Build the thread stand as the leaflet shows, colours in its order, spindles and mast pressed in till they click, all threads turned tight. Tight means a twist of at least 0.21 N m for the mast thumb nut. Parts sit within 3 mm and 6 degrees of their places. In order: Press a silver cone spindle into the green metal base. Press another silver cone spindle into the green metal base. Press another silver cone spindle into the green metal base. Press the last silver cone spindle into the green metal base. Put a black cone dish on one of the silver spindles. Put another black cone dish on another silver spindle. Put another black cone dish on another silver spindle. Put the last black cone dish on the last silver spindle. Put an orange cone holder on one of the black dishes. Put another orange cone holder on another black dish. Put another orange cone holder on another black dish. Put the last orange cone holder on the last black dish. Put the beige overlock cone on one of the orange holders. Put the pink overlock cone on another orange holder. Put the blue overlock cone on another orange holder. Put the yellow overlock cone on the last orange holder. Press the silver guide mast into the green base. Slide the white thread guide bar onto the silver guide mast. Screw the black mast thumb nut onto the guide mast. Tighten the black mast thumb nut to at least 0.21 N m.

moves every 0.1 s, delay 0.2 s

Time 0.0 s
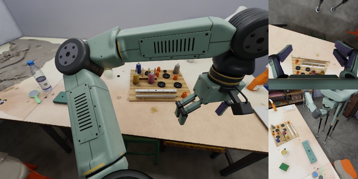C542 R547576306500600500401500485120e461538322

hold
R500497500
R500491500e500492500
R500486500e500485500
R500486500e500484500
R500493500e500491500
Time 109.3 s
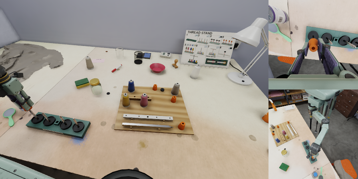C542 R361610345500600500600500495028e407562268

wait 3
R500504499
R500509499
R500513499
R500514500
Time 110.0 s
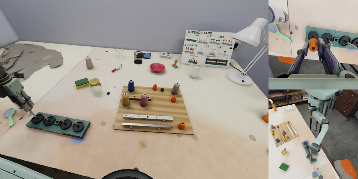C542 R361612345500600500600500495028e407563268

R500520500
R500527500
R500534500
R500536500
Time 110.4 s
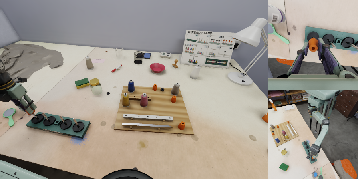C542 R361620345500600500600500495028e406567267

R500530500
R500519500
R500509500
hold
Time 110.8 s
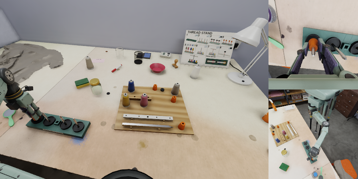C542 R361632345500600500600500495028e405573266

hold
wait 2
R500500499500500499518
hold
R500500500500500500500
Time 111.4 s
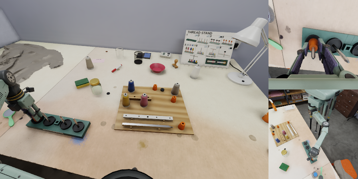C542 R361632345500600500600500495030e405573266

hold
hold
hold
hold
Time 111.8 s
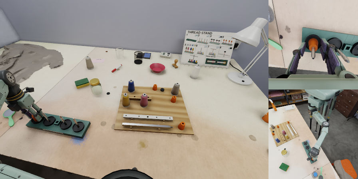C542 R361632345500600500600500495046e405573266

hold
R500489500
R500476500
R502461501
R506454502e503480502
R517456507500498500500e503481502
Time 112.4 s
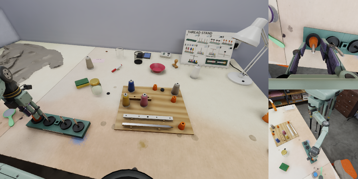C542 R362624345500600500600500495046e406569266

R531465512500496500500e502485502
R543477517500494500500
R550485520500493500500
R553493521499492499500
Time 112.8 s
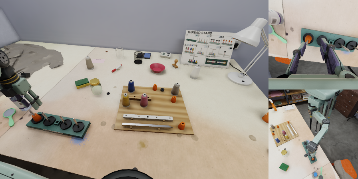C542 R372609349500600500600500500046e406563266

R554498521499492499500
R554500521500492499500
R553500520500493499500
R554500521500493499500
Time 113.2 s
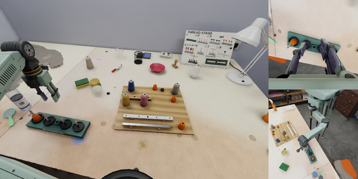C542 R394607358500600500599500511046e408561269

R553500521500493500500
R553500521500492500500
R554500521500492499500
R553500521500493499500
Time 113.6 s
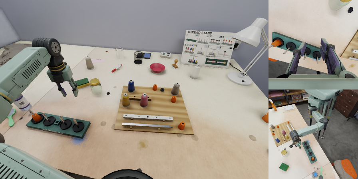C542 R416607366499600500598501521046e410559277

R554500521500493500500
R553500520500493500500
R553500520501493499500
R553500521501493499500
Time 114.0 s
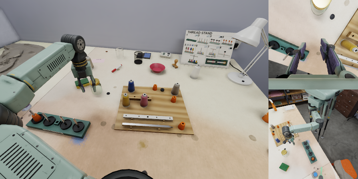C542 R438607375499600499595501531046e416557289

R553500521500492500500
R552500520500492500500e523500532
R553500520500493500500
R552500521501493500500
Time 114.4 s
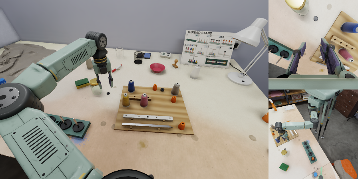C542 R460607384500600499591501542046e424556302

R554500521501493500500
R553500521501493500500
R553500520500493499500
R554500521500492499500
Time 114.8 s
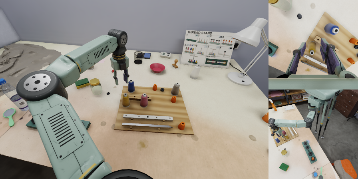C542 R481607392500600500586500551046e437556314

R552500520500492500500
R553500520501493500500
R554501521501493500500
R553505521501493500500
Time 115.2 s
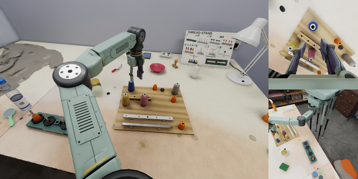C542 R504607401500600499580501560046e454556326

R551509520501493500500
R547517518501493500500
R539524516501494500500
R528533511501496500500
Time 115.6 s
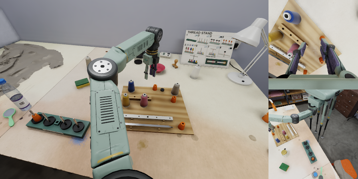C542 R524611409500600499574500568046e475559334

R517537508501498500500
R507532504
R503524502
R500511500
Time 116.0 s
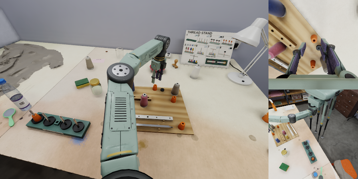C542 R533624412500600500571501571046e484566337

hold
hold
hold
hold
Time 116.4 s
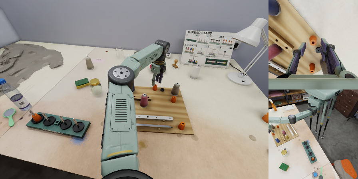C542 R533627412500600500571500570046e483567337

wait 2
R500506500
R500513500
R500520500
R500521501500500500491
R500517500
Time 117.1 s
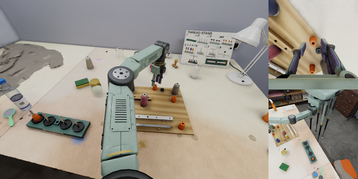C542 R533630412500600500571500570046e483569337

R500512500
R500506500
hold
hold
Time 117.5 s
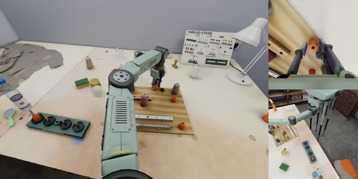C542 R533637413500600500571500570037e483572337

R500500500500500500463
hold
hold
hold
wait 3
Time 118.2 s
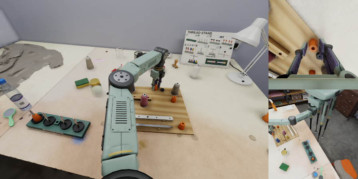C542 R533637413500600500571500570033e483572337

hold
hold
hold
hold
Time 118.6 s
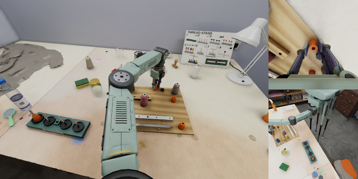C542 R533637413500600500571500570028e483572337

hold
R499487500
R498474499
R492457497500499500500
R484452492
R471454487500499500500
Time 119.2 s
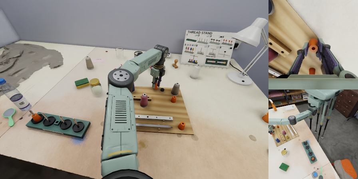C542 R532630412500600500571500570028e482567337

R461463482499499500500
R452475479499498500500
R448485476499498500500
R447493475499498500500e448496477
